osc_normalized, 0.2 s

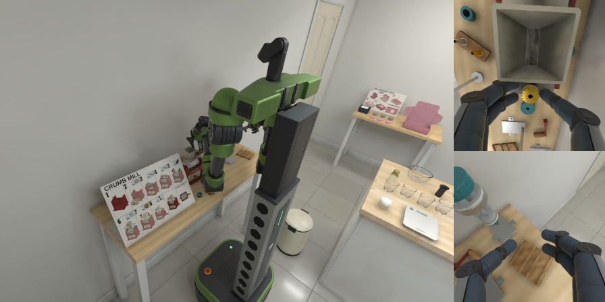R 371 -468 197, 49 -41 -77, -64 -77 -1, 36, tips 0 -27 145, 12 26 146, -12 26 146. L 454 -5 174, -2 -1 -100, 100 -4 -2, 29, tips 0 24 145, 12 -22 146, -12 -23 147. Base. Camera -421 886 981, 49 -69 -53, -76 -64 11

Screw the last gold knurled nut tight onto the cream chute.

[0.000, 0.000, 0.000, 0.000, 0.000, 0.000, 0.43, 0.000, 0.000, 0.000, 0.000, 0.000, 0.000, 0.000, 0.000, 0.000, -0.013, -0.003, 0.011, 0.009, -0.011, 0.156, 0.53, 0.000, 0.000, 0.000, 0.000, 0.000, 0.000, 0.000, 0.000, 0.000, 0.000, 0.000, 0.000]
